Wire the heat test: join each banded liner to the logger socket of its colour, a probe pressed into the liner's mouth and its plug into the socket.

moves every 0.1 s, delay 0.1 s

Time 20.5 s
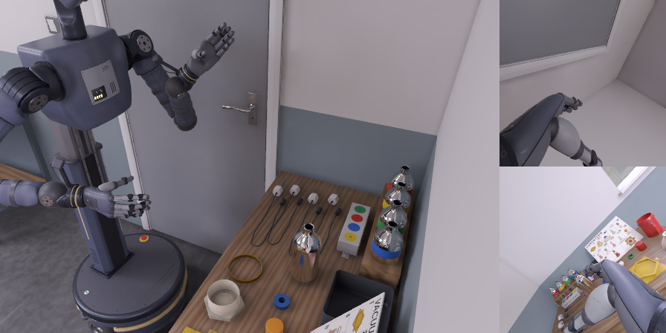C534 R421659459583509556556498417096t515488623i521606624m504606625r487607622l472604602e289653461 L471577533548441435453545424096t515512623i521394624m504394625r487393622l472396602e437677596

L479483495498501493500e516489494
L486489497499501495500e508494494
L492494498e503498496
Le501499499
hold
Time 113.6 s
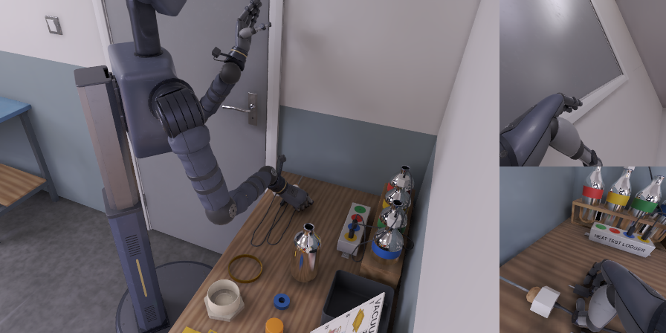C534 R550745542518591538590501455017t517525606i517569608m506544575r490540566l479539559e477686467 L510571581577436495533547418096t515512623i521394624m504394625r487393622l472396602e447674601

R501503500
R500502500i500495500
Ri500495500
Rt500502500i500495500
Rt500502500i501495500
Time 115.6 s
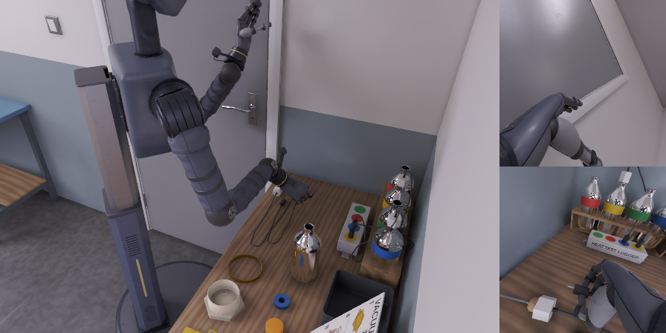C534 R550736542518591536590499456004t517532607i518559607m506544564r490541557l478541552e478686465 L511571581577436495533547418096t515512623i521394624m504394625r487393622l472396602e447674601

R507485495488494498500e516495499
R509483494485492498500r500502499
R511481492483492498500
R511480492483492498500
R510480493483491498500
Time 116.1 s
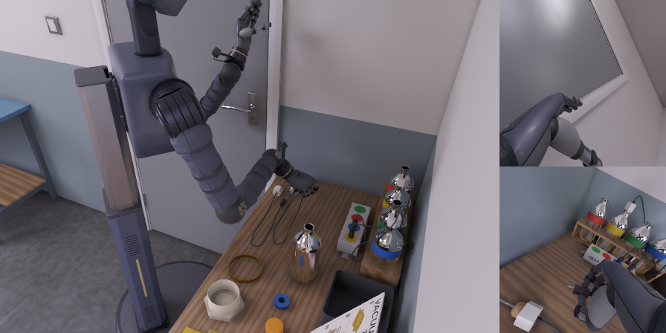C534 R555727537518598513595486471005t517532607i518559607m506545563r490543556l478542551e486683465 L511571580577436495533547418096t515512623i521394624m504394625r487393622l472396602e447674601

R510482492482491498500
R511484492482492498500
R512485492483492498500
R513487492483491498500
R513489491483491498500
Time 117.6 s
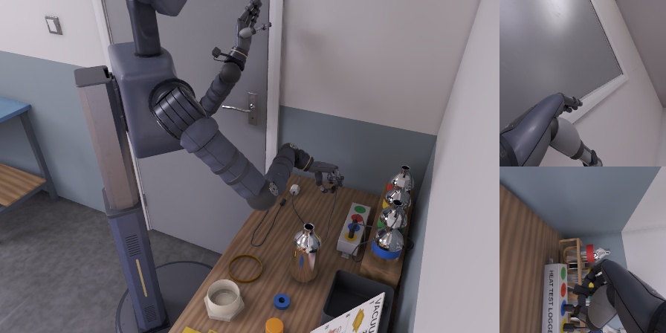C534 R580713518542567438590481540005t517532607i518559607m506545563r490543556l478542551e509669464 L511571581577436495533547418096t515512623i521394624m504394625r487393622l472396602e447674601

R524505484483491498500
R524506484483491498500e510490497
R522507485483492498500e509491498
R519508486485492498500
R518511486490494499500
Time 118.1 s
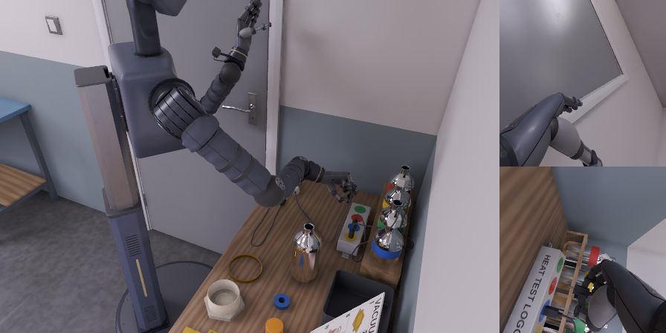C534 R592716509554543428581493558005t517532607i518559607m506545563r490543556l478542551e513665463 L511572581577436495533547418096t515512623i521394624m504394625r487393622l472396602e447674601

R519513486495497499500
R514515489
R508515493
R503509497
hold
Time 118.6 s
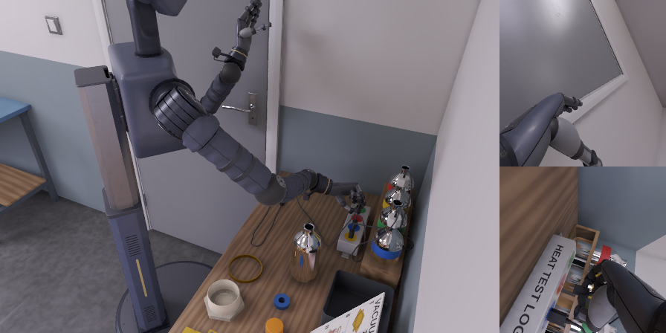C534 R599722504557540428580496560005t517532607i518559607m506545563r490543556l478542551e513665465 L511571581577436495533547418096t515512623i521394624m504394625r487393622l472396602e447674601

hold
hold
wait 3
R500503500
R500505500
R500506501
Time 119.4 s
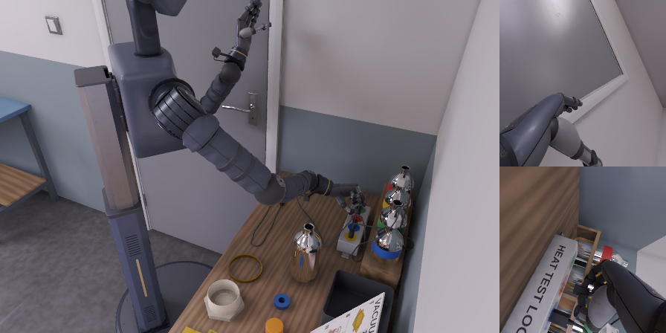C534 R599723504556540428580495560005t517532607i518559607m506545563r490543556l478542551e513666465 L511571580577436495533547418096t515512623i521394624m504394625r487393622l472396602e447674601

R500505501
R500505500
R500505500
R499504500
R499503500
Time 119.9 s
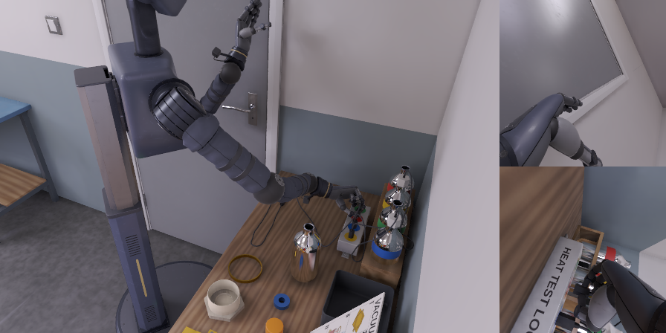C534 R599726504557540428580495560004t517532607i518559607m506545563r490543556l478542551e512666467 L510571581577436495533547418096t515512623i521394624m504394625r487393622l472396602e447674601

hold
hold
R500502499
hold
hold
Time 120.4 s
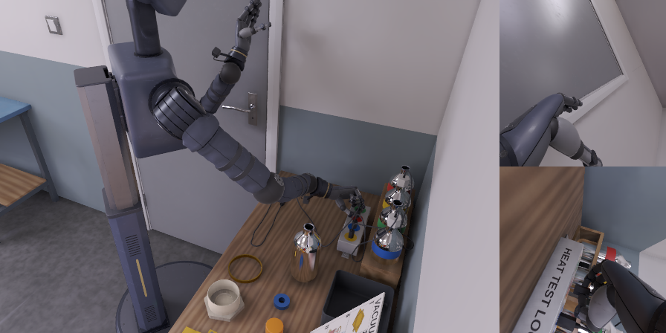C534 R599726505557540428580495560004t517533607i518559607m506545563r490543556l478542551e512666467 L510571581577436495533547418096t515512623i521394624m504394625r487393622l472396602e447674601

hold
R499503499t503515491i503486492m500500501r500499501l500500501
R499505499t504523485i505478486
R498507498t505526482i506476483
R497509497t504526482i506475482l501500500
R496510497t504526482m500500499r500501499
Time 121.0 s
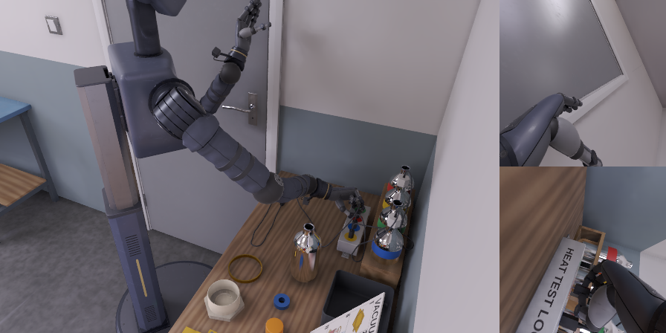C534 R598727504557540428580495560003t517534605i518559607m506545564r490542557l478542552e512667468 L510571581577436495533547418096t515512623i521394624m504394625r487393622l472396602e447674601

R495512497
R495515497t504525483l500500499
R494517496
R493517496
R491518495
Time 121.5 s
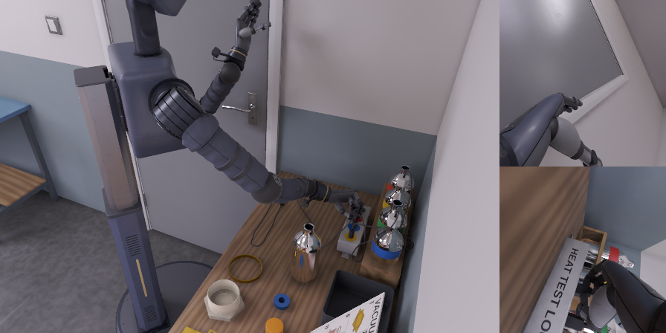C534 R598729503557539428580494560001t514537604i518561608m506545563r490543556l478542551e511667469 L510571581577436495533547418096t515512623i521394624m504394625r487393622l472396602e447674601

hold
R492515495
R494510497
R496504499
R498501500
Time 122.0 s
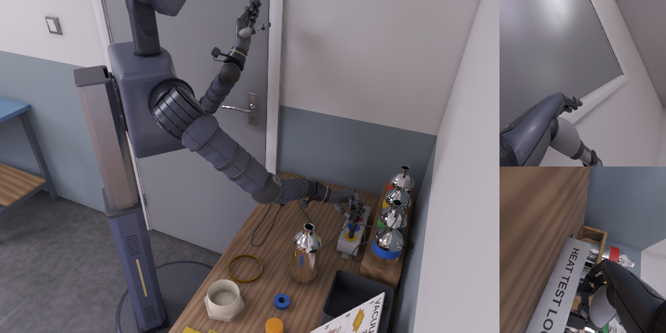C534 R598729503556540428580494560000t515538604i518562608m506545563r490543556l478542551e511667468 L510572581577436495533547418096t515512623i521394624m504394625r487393622l472396602e447674601

R499499501
R499499501
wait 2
Rt502512493i503484492
R499501502t499500500i500499500
Rt500499500i499501500
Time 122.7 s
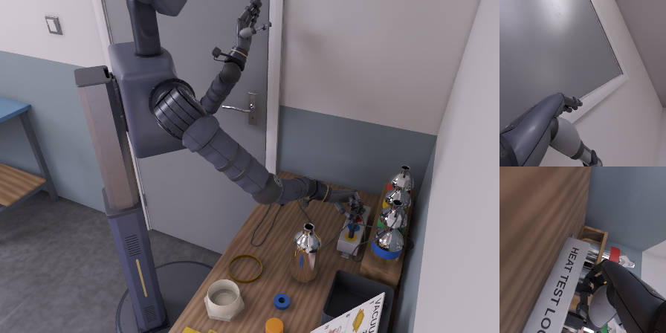C534 R598729503556540428580495560002t516537604i519562608m506545563r490543556l478542551e511667468 L511571580577436495533547418096t515512623i521394624m504394625r487393622l472396602e447674601

Rt500498500i499502500
Rt501497500i500503499
R499499501t500492501i499506499m500499503r500499502l500499501
R495496505t501488502i499510499m500499506r500500504l501498505
R492493510i499506499m500500507r500499504l500499504
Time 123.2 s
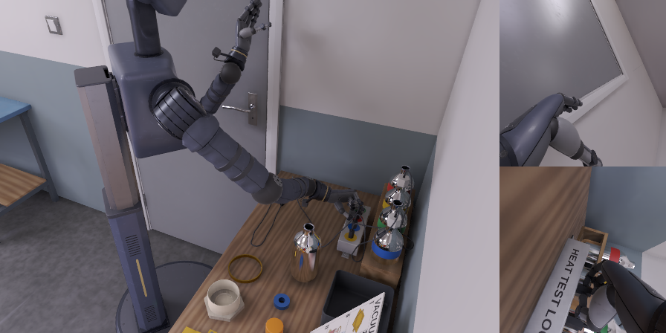C534 R597729504556540428580496560012t515530606i517568608m506544564r490543557l478541551e511667468 L511571580577436495533547418096t515512623i521394624m504394625r487393622l472396602e447674601

R489488514t501495500m500500506r500497504l501498504e502498500
R487482516i500499500m500500505r500497504l501499504
R488478514t500499500m500500504r500499505l501499504
R489478512
R492481510r500500502
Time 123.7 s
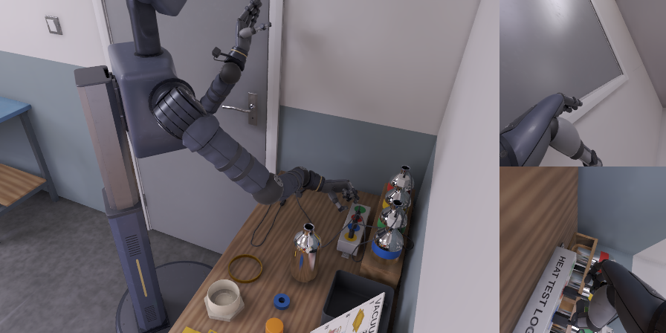C534 R591720512557540428580495560021t516522606i517572608m506544573r490540564l479539559e512667466 L511571581577436495533547418096t515512623i521394624m504394625r487393622l472396602e447674601

R494485508r500500501
R497491504
R499497501
hold
hold
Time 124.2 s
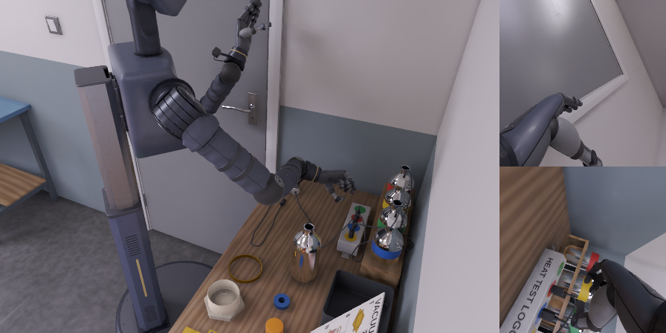C534 R589715514556540428580495560021t516522606i517572608m506544574r490540566l479539559e512666466 L511571580577436495533547418096t515512623i521394624m504394625r487393622l472396602e447674601

Rt500500501i500501502m500500501
Rt501495509i500508511m499501512r500499505l500500502
Rt502483516i501521517m498509532r499501525l502497512
Rt500473515i502527513m498538546r496526550l499510538
Rt500473507i505520505m498559536r496557549l493542546
Rt498483500m500544518r498558528l491562529
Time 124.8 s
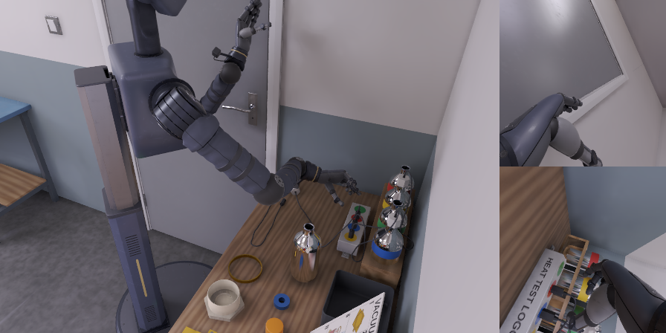C534 R589715514557540428580495560079t517495624i519601625m503578623r487564617l478549599e512666466 L511571580577436495533547418096t515512623i521394624m504394625r487393622l472396602e447674601

Rt498492499i502505499m501524502r501535506l494550506
Rm500511499r501517498l499528493
Rr500510498
Rm500504500l500505497
Rl500502499
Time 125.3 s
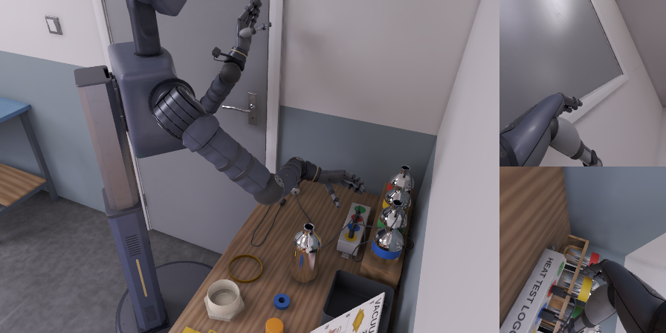C534 R589715514557540428580495560096t515487623i521606624m504606625r487606622l472603603e512666466 L511571581577436495533547418096t515512623i521394624m504394625r487393622l472396602e447674601

hold
hold
hold
hold
R497498502504502502500t500513501i500489501m500492500r500492500l500495503
R494497505507503504500t500517501i500485501m500488500r500488500l500491505
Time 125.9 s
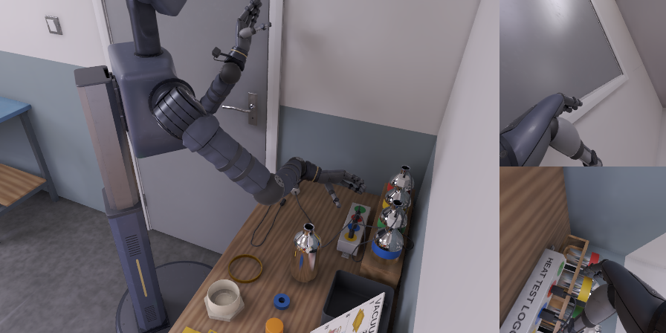C534 R588715515554544428581495558090t515495624i521598626m504602625r487602622l472602604e512666466 L511571580577436495533547418096t515512623i521394624m504394625r487393622l472396602e447674601

R491495507511504506500t500515501i500487500m500488500r500488500l500491504
R489494508513505507500t500513500i500489500m500488500r500488500l501490504
R488493509515506508500t500506500i500489500m500488500r500488500l501492503
R487493510516506509500t500505500i500494500m500488500r500488500l500490502
R487493510516506509500t500504500i500495500m500495500r500495500l500493501e500500497
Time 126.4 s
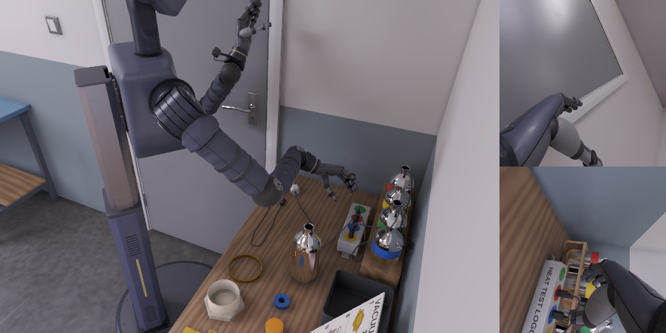C534 R582713520542566437587492550059t515509624i521582625m504584625r487584621l473587610e511667465 L511571581577436495533547418096t515512623i521394624m504394625r487393622l472396602e447674601

R488494510516507508500t500501500i500499500m500501500r500497500l500495500
R489494509516507508500t500511500i500493500m500499500
R487495509516506509500t500502500i500499500m500497500
R487495509516506509500t500510499i500495499m500496499r500499500
R488496508516506509500t500497500i500502500m500499500
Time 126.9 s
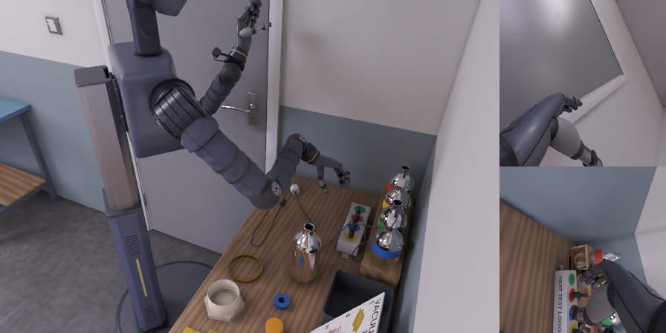C534 R574710526521589459593494535045t515519624i521577625m504580625r487581622l473582610e509669463 L511571581577436495533547418096t515512623i521394624m504394625r487393622l472396602e447674601

R489497508516506508500
R488498508515506508500
R488499509515506509500
R487500509516506509500
R486500510515507509500
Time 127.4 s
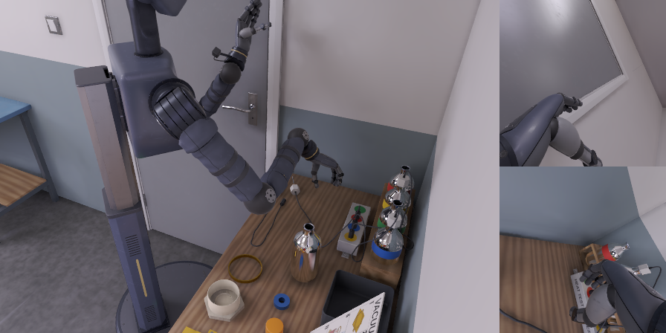C534 R567710532503599486597500523051t515514624i521579625m504580625r487581622l473582610e505672462 L511571581577436495533547418096t515512623i521394624m504394625r487393622l472396602e447674601

R484502511514508509500e492506501
R480504514512510510500
R476507518510511512500
R474510520509511512500
R474513520509512512500e490506512
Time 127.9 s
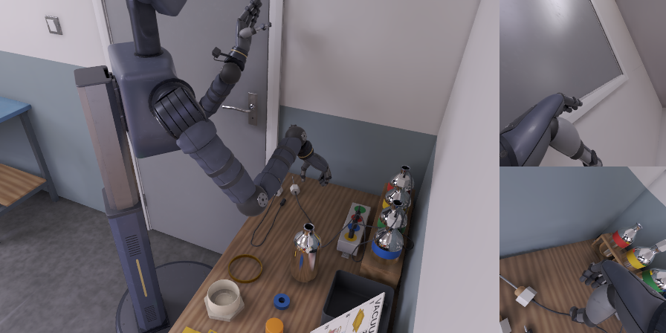C534 R556713541484599507599515507051t515514624i521579625m504580625r487581622l473582610e499676467 L511571581577436495533547418096t515512623i521394624m504394625r487393622l472396602e447674601

R475514519509512512500e494503507
R477514517508510511500e496502504
R479514515507509510500e497502502
R483511512506508508500e496503503
R488508509505506506500e496502502
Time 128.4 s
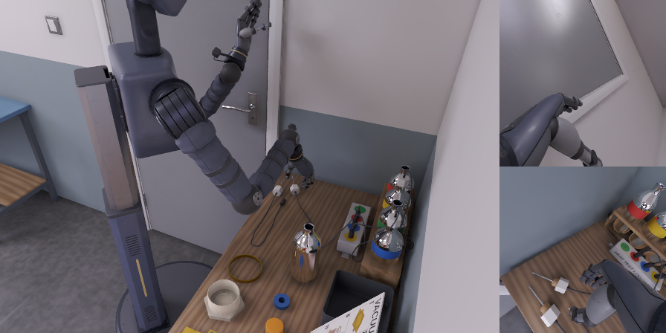C534 R544720551469592525594534492051t515514624i521579625m504580625r487581622l473582610e496678469 L511571580577436495533547418096t515512623i521394624m504394625r487393622l472396602e447674601

R491506507504504504500e498501501
R495503504502502502500
R498501501
hold
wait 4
R506504504500498500500
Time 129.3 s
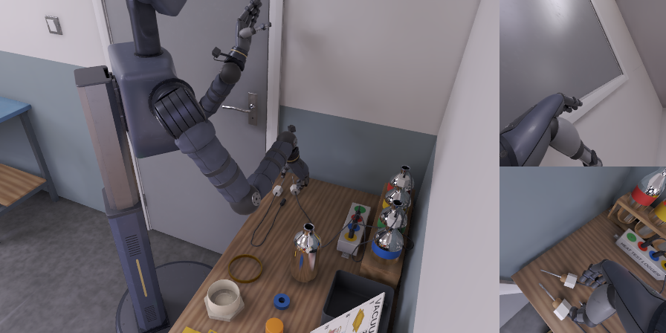C534 R541722553467589530592538490051t515514624i521579625m504580625r487581622l473582610e495678470 L511571581577436495533547418096t515512623i521394624m504394625r487393622l472396602e447674601

R511508509500495500500
R514512512500494500500
R515514513500494500500
R511518510500495500500
R506520507500496500500
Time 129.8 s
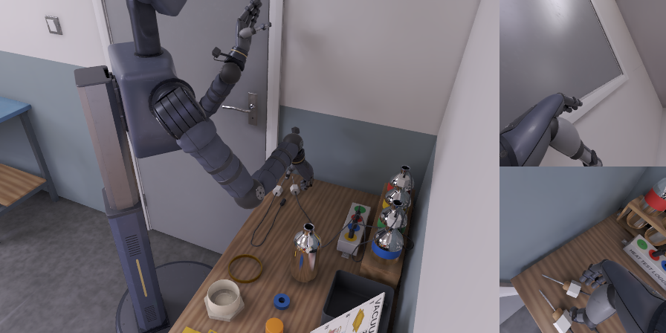C534 R547727558464589527592538498051t515514624i521579625m504580625r487581622l473582610e499675476 L511571581577436495533547418096t515512623i521394624m504394625r487393622l472396602e447674601

R502520503
R499517502
R497514500
R498510500
R499505499
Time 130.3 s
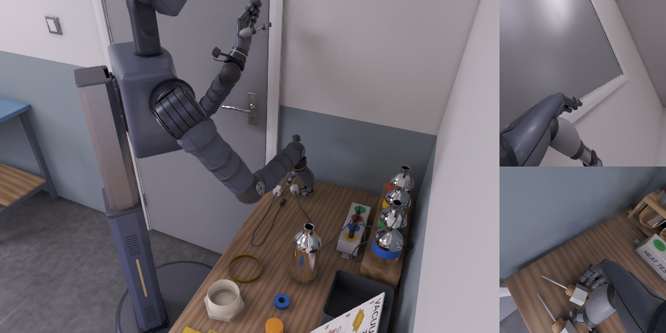C534 R548737559463589526592538501051t515514624i521579625m504580625r487581622l473582610e498676479 L511571581577436495533547418096t515512623i521394624m504394625r487393622l472396602e447674601

hold
hold
R500502500t500505500i500495500m500495500r500495500l500497500
R500504500
Rt500505500i500495500m500495500r500495500l500497500
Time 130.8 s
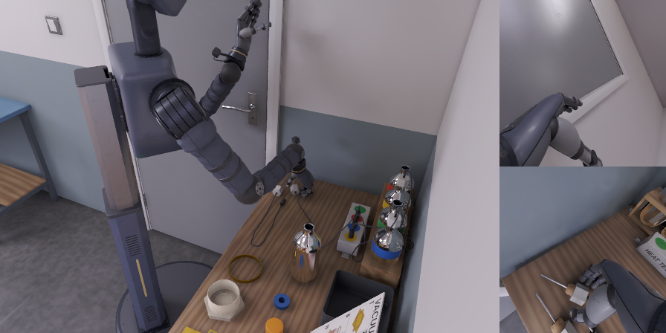C534 R548738559463589526593538501047t515516624i521577625m504578625r487578621l473581610e498676479 L510571580577436495533547418096t515512623i521394624m504394625r487393622l472396602e447674601

Rt500504500i500495500m500495500r500496500l500497500
R499501500500500500500t500504500i500495500m500495500r500496500l500497500
Rt500504500i500495500m500495500r500496500l500497500
Rt500504500i500495500m500495500r500496500l500497500
Rt499504500i500495500m500495500r500496500l500496500
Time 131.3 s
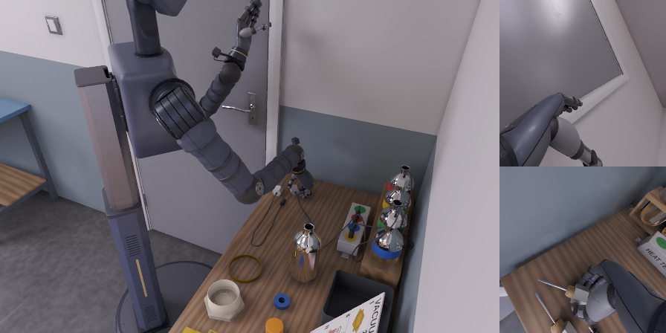C534 R547739559463590525593538501033t516522625i521569625m504570625r488571621l472576610e498676479 L511571581577436495533547418096t515512623i521394624m504394625r487393622l472396602e447674601

Rt499500500i500499500m500499500r500495500l500496500
Rt501516496i500493498m500497498r500495500l500491500
R500497500t503532489i500485495m500493497
R500493500t505541482i500479492m500489495
R500489500t504538483m500488496
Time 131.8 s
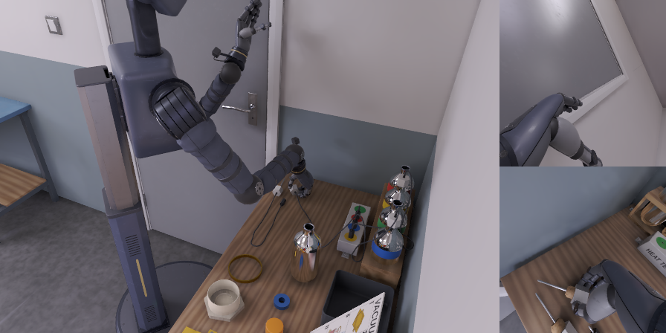C534 R547738559463589526593538501028t515526624i521568625m504569625r488564621l472566610e498676479 L511571581577436495533547418096t515512623i521394624m504394625r487393622l472396602e447674601

R500487500t504538483i499476491m500486495r500498500l500498500
R500486500t504537484
R500486500
R500488500
R501491500e505497497
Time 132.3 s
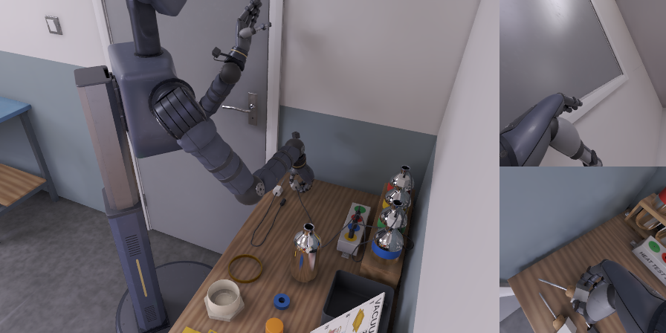C534 R547731559464590526593538501027t516527624i522568625m504570625r488562621l472564610e499676477 L511571581577436495533547418096t515512623i521394624m504394625r487393622l472396602e447674601

R500495500
R500498500
hold
hold
R503493499498498498500
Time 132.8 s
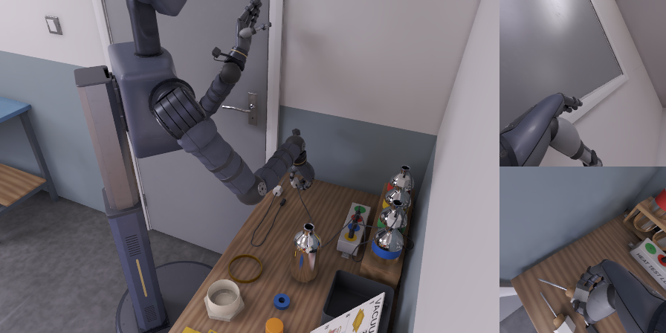C534 R547729559464590525593537501027t516527624i522568625m504570625r488562621l472564610e500675477 L511571581577436495533547418096t515512623i521394624m504394625r487393622l472396602e447674601

R506485498495495495500
R510476498493493492500
R512471497491491490500
R513467497490490489500
R513467497489490488500
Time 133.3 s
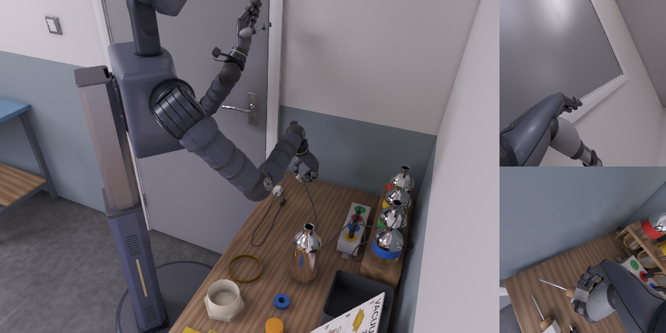C534 R553716557475597508597524509027t516527624i522568625m504570625r488562621l472564610e506671477 L511571581577436495533547418096t515512623i521394624m504394625r487393622l472396602e447674601

R513466496489489488500
R513466496489489488500
R513467496489490488500
R513468496489490489500
R514468496489489489500e517482499
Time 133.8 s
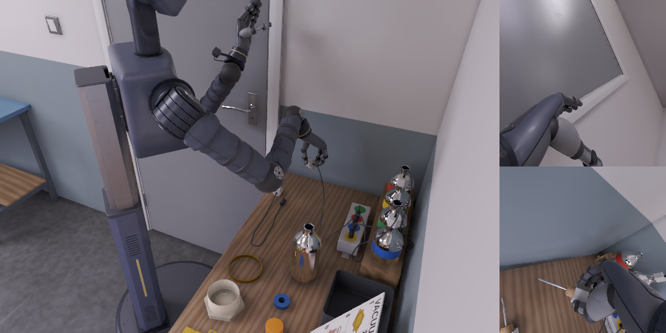C534 R562697554500599483596505527027t516527624i522568625m504570625r488562621l472564610e514663479 L511571581577436495533547418096t515512623i521394624m504394625r487393622l472396602e447674601

R515469495489489488500e517482498
R517471494490490488500e515483497
R518474494490490488500
R520476493489490488500
R522478492489489488500
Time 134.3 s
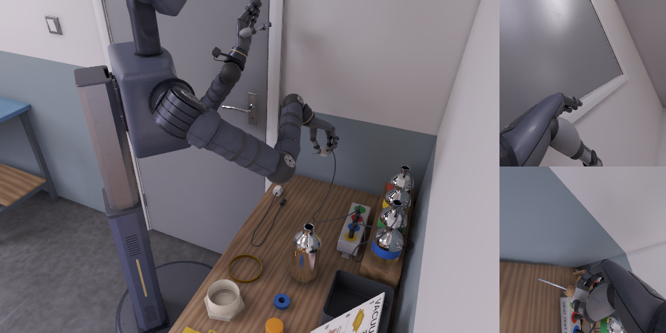C534 R572683550524591467589492544027t516527624i522568625m504569625r488562621l472564610e522654477 L511571580577436495533547418096t515512623i521394624m504394625r487393622l472396602e447674601

R523480491489489489500
R525482489490490488500
R527484489490490488500
R528485489489490488500
R529487488489489488500
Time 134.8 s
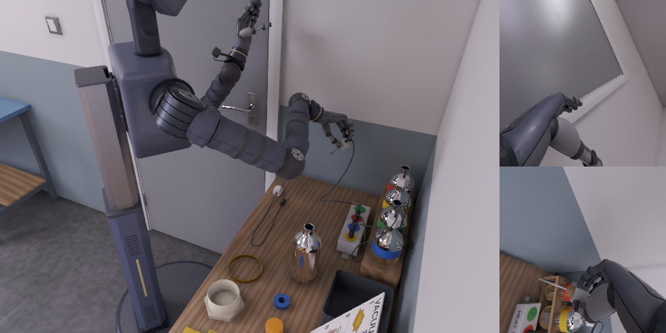C534 R587673544550575457576485563027t516527624i522568625m504569625r488562621l472564610e527647471 L511571580577436495533547418096t515512623i521394624m504394625r487393622l472396602e447674601

R530487488490489488500
R530488487490490488500
R530487486490490488500e507486483
R531488486489489489500
R532486486489489488500
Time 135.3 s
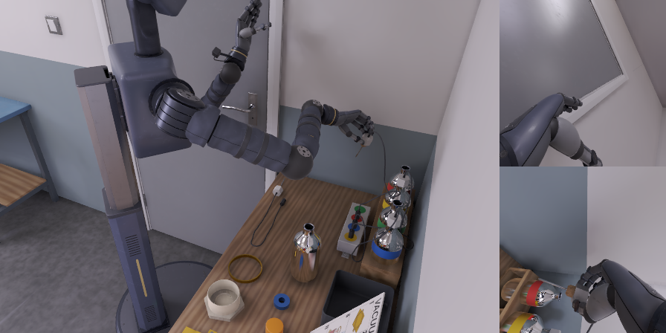C534 R604665536573553456559485580027t516527624i522568625m504569625r488562621l472564610e531640462 L511571581577436495533547418096t515512623i521394624m504394625r487393622l472396602e447674601

R534488486490489488500
R536489485490490488500
R535492484491491490500
R534496485493493492500
R533500486496496495500
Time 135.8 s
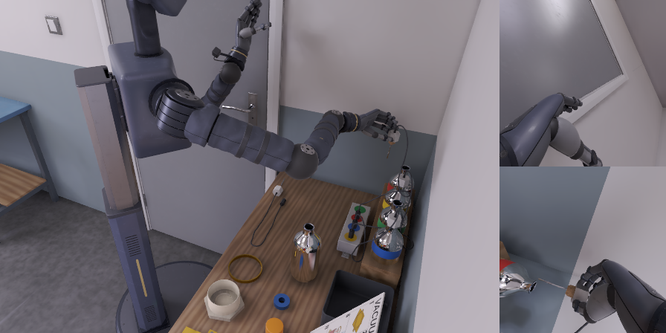C534 R624659528588530463542491590027t516527624i522568625m504569625r488562621l472564610e532635455 L511571580577436495533547418096t515512623i521394624m504394625r487393622l472396602e447674601

R530504488
R523506491
R516507494
R508504497
R502501499i498475491m501485495
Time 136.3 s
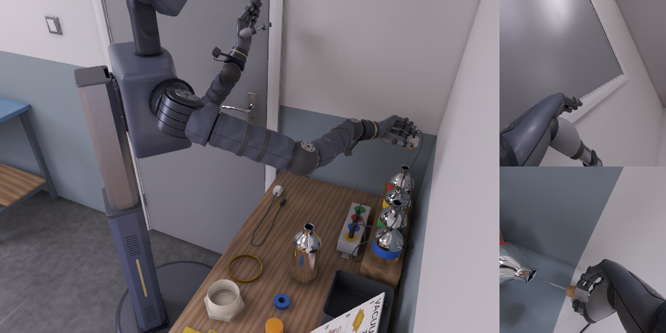C534 R635662524589528464540491591027t516527624i521568625m504569625r488562621l472564610e532635458 L511571581577436495533547418096t515512623i521394624m504394625r487393622l472396602e447674601

hold
hold
hold
hold
hold
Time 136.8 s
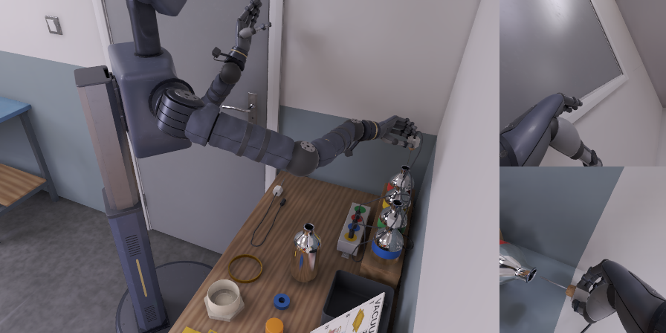C534 R635662524589528464540491591027t517527624i519568625m504568625r488562621l472564610e532635458 L511571581577436495533547418096t515512623i521394624m504394625r487393622l472396602e447674601

R499502501498500500500
R499505502496500501500
R499510502e501499505
R499515501
R499520500
R500523500t502537484
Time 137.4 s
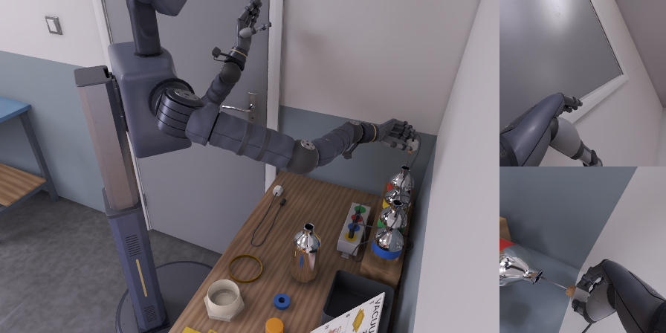C534 R635669524589528463540495591027t517527624i519568625m504568625r488562621l472564610e532637461 L511571581577436495533547418096t515512623i521394624m504394625r487393622l472396602e447674601

R500525500
R500525500
R499522500
R499518500
R500514500
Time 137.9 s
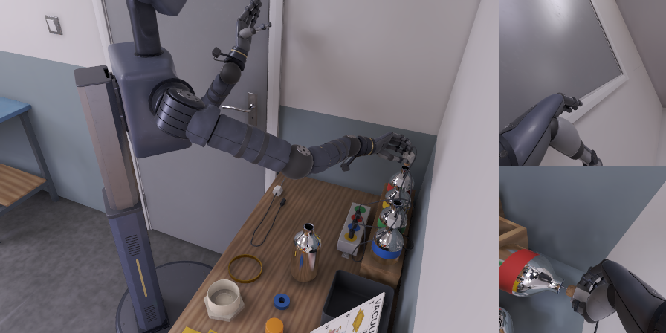C534 R634681524589528463540495591027t516526624i519568625m504568625r488562621l472564610e529643465 L511571581577436495533547418096t515512623i521394624m504394625r487393622l472396602e447674601

R500509500
R500505500t501537484
hold
hold
hold
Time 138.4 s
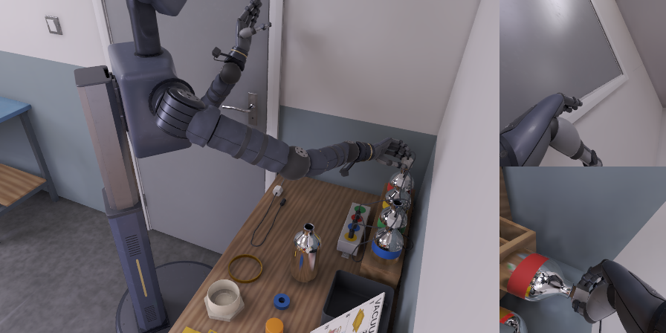C534 R635684524589528463540495591027t515527624i519568625m504569625r488562621l472564610e529644467 L511571581577436495533547418096t515512623i521394624m504394625r487393622l472396602e447674601

hold
R499503500t503541480i501473489m501485494
R499506500t503544477i501471488m501484493
R500508500t504545477i500470488m501483493
R500508499
R499512498
